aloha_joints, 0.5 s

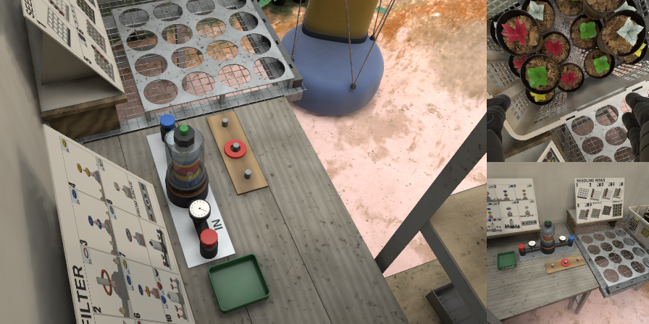R joints -4 133 -3 86 -84 43 -1, 558 -782 292, 0 0 -100, 0 100 0, 152, tips 0 -92 177, 15 90 178, -15 90 178. Torso joints 455. Base. Camera 1846 -269 981, -57 -3 -82, -16 99 7
[-0.078, 2.321, -0.059, 1.508, -1.463, 0.751, -0.012, 1.00, 0.000, -0.092, 0.177, 0.015, 0.090, 0.178, -0.015, 0.090, 0.178, 0.455, 0.000, 0.000, 0.000]

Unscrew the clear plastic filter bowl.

[-0.077, 2.321, -0.060, 1.509, -1.463, 0.751, -0.012, 1.00, 0.000, -0.092, 0.177, 0.015, 0.090, 0.178, -0.015, 0.090, 0.178, 0.455, 0.128, 0.036, 0.060]
